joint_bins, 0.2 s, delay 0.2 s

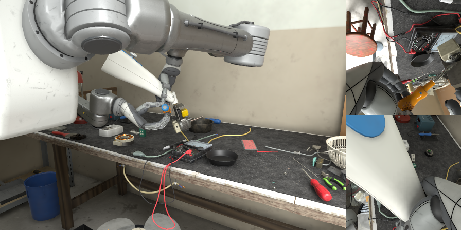R joints 76 39 -63 104 88 -80 32, 580 -18 223, -42 -19 -89, 55 72 -42, 3, tips 18 43 130, 25 66 133, 7 58 130, -11 66 129. L joints 54 47 -90 118 -41 -19 -61, 511 -78 206, 51 -79 33, 10 44 89, 22, tips 15 -29 134, 25 -66 135, 7 -69 134, -11 -68 131. Torso joints 674. Camera -220 -582 389, 82 53 -22, 54 -84 -1

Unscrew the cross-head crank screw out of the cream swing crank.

128 128 128 128 128 128 128 0 128 128 128 128 128 128 128 128 128 128 128 128 119 133 147 117 126 174 114 18 128 128 128 128 128 128 128 128 128 128 128 128 128
